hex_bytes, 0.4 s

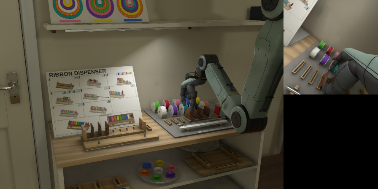R 227 451 1368, 0 100 0, -35 0 94, 36, tips 19 18 149, 19 94 150, 8 52 90, -13 48 80. Base. Camera 542, 0 28 96, 100 0 0

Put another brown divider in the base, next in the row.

7EF803850800800800B1C80080F800800800800800800800800800800800800800
